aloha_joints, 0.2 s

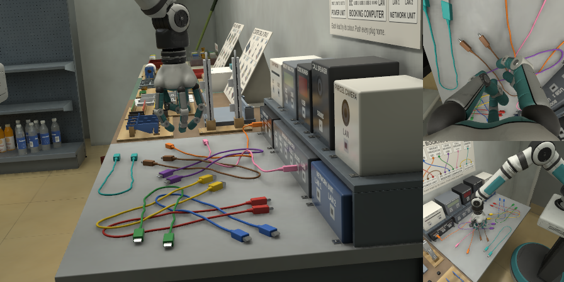R joints -40 45 91 1 44 79, 510 377 98, -1 0 -100, 77 -64 -1, 40, tips 0 28 100, 21 -7 147, 17 23 147, -17 23 147, -21 -7 146. Torso joints 710. Base. Camera 522 -1011 379, 4 97 -23, 100 -6 -7
[-0.693, 0.792, 1.589, 0.012, 0.761, 1.374, 0.26, 0.000, 0.028, 0.100, 0.021, -0.007, 0.147, 0.017, 0.023, 0.147, -0.017, 0.023, 0.147, -0.021, -0.007, 0.146, 0.710, 0.000, 0.000, 0.000]

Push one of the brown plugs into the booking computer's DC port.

[-0.705, 0.858, 1.553, 0.012, 0.731, 1.386, 0.26, 0.000, 0.028, 0.100, 0.021, -0.007, 0.146, 0.017, 0.023, 0.147, -0.017, 0.023, 0.147, -0.021, -0.007, 0.146, 0.710, 0.000, 0.000, 0.000]
